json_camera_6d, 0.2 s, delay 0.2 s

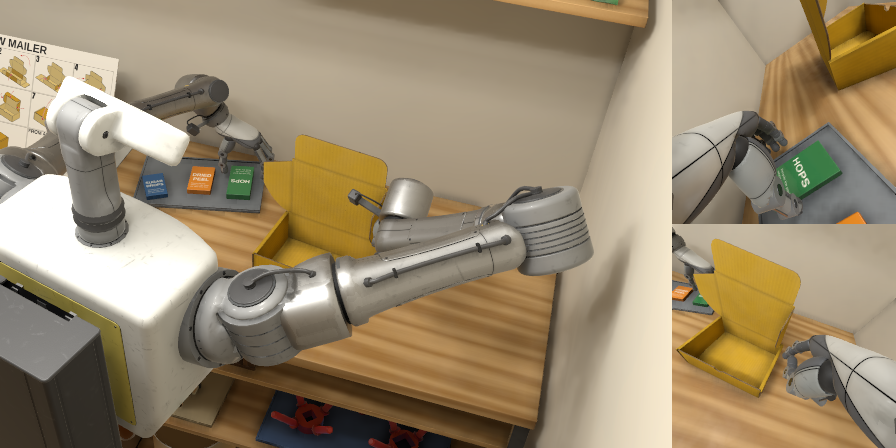R 71 66 1604, -37 74 56, 39 -42 82, 0, tips 27 85 102, 31 119 131, 5 44 70, -11 41 63. L -221 -128 2021, -6 75 66, -100 -6 -2, 77, tips 11 -4 134, 25 -97 135, 7 -97 135, -11 -98 132. Base. Camera 2111, 6 -74 -67
{"right": {"position": [0.071, 0.066, 1.604], "rotation": [-0.843, -0.521, 0.134, 0.390, -0.421, 0.819], "gripper": 0.000, "thumb": [0.027, 0.085, 0.102], "index": [0.031, 0.119, 0.131], "middle": [0.005, 0.044, 0.070], "ring": [-0.011, 0.041, 0.063]}, "left": {"position": [-0.221, -0.128, 2.021], "rotation": [-0.026, 0.662, -0.749, -0.998, -0.062, -0.020], "gripper": 0.077, "thumb": [0.011, -0.004, 0.134], "index": [0.025, -0.097, 0.135], "middle": [0.007, -0.097, 0.135], "ring": [-0.011, -0.098, 0.132]}, "base": [0.000, 0.000, 0.000]}

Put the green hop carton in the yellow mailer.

{"right": {"position": [0.070, 0.066, 1.603], "rotation": [-0.843, -0.521, 0.133, 0.391, -0.423, 0.817], "gripper": 0.000, "thumb": [0.027, 0.085, 0.103], "index": [0.031, 0.119, 0.131], "middle": [0.006, 0.043, 0.070], "ring": [-0.011, 0.041, 0.064]}, "left": {"position": [-0.222, -0.113, 2.034], "rotation": [-0.027, 0.666, -0.745, -0.998, -0.059, -0.016], "gripper": 0.066, "thumb": [0.012, -0.015, 0.134], "index": [0.025, -0.090, 0.135], "middle": [0.007, -0.092, 0.135], "ring": [-0.011, -0.095, 0.132]}, "base": [0.000, 0.000, 0.000]}
